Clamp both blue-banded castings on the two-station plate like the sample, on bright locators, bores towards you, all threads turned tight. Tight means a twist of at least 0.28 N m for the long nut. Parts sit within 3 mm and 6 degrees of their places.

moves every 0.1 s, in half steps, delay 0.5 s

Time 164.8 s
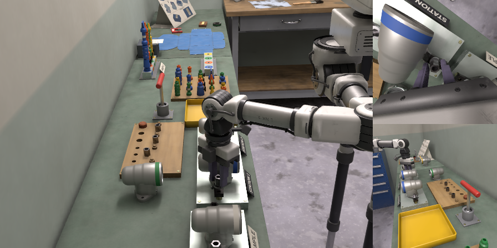C528 R518673486500600500581500441028e598609444

R500500500502378500500
R500500500500378500500
R500500500500378500500
R500498500502376500500
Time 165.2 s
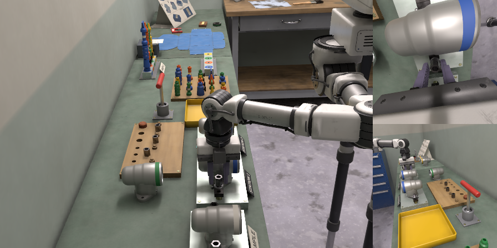C528 R518673486500600500597500525028e598608444

R500500500502376500500e500492502
R500500500502378498500
R500500500500378498500
R500500500500378500500
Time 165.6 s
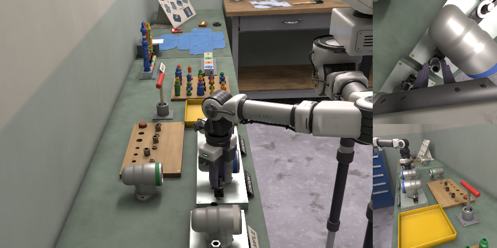C528 R518673486500600500534500594028e598604444

R500500502500378500500e500488502
R500500500502378500500
R500500500502378500500
R500500500500384500472
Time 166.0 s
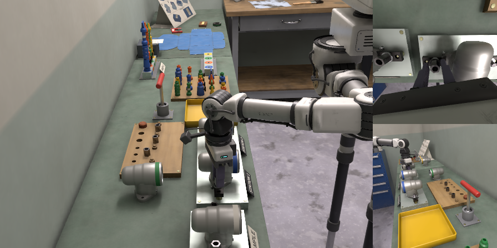C528 R518673486500600500449500586028e597602445

R500500500500424498500
R500500500
hold
hold
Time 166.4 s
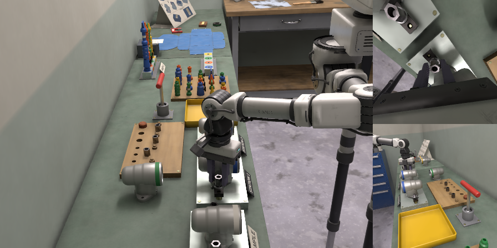C528 R518673486500600500404500528028e597599445

hold
hold
hold
R498500500500548502500
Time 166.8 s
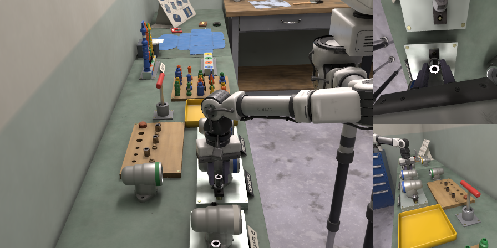C528 R518673486500600500401500484020e597597446

R498500500500596502500
R498500500500620502500
R498500500500622502500e505522494
R500500500500624502500
R500500500500624502500
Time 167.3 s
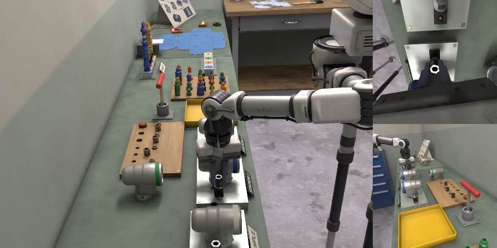C528 R518673486500600500401500486018e597597446

R500500500500622502500
R500500500500622502500
R500500500500622502500
R500500500500624502500
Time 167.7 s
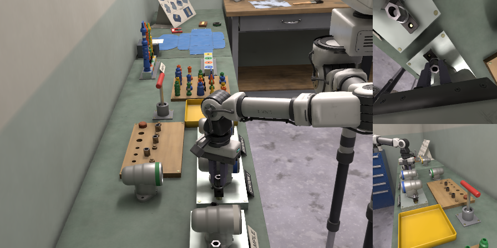C528 R518674486501600500424500565018e597601445

R500500500500624502500
R500500498500622502500
R500500498500622502500
R500500498500622502500e506520497
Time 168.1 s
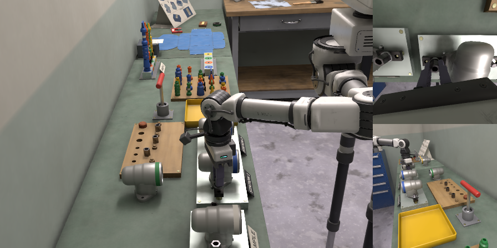C528 R518674486501600500501500600018e597604444

R498500498500622502500
R498500498500622502500
R498498498500624502500
R498498498500624502500
